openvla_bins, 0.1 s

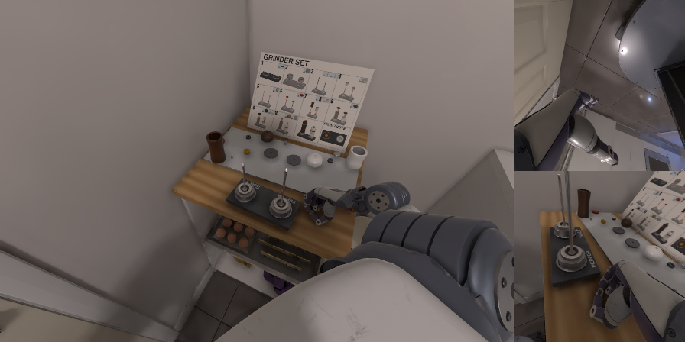R 159 133 631, -39 74 55, -38 -67 64, 4, tips 17 32 106, 18 59 108, 6 43 74, -10 40 66, -21 40 59. L -213 680 500, 57 72 -39, 48 -68 -55, 96, tips 15 12 123, 21 -106 124, 4 -106 125, -13 -107 122, -28 -104 102. Base. Head -37 47. Camera 1412, 0 -68 -73

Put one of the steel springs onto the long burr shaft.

128 128 128 128 128 128 0 128 129 128 128 126 128 128 128 128 128 128 128 128 128 128 128 128 128 128 128 128 255 128 128 128 128 128 128 128 128 128 128 128 128 128 128 128 128 128 128 128 128
